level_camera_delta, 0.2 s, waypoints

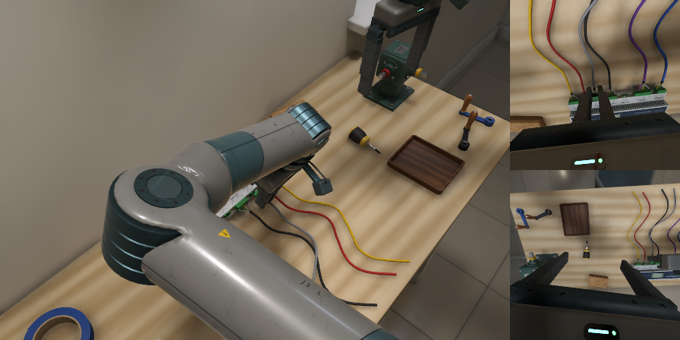R 271 545 732, 0 100 0, -80 0 -59, 128. L 27 750 581, -21 96 20, -67 1 -74, 15. Camera 797, 1 75 66, 100 -1 0

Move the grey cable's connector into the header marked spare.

R500500500500500500500 L498513502500500500485
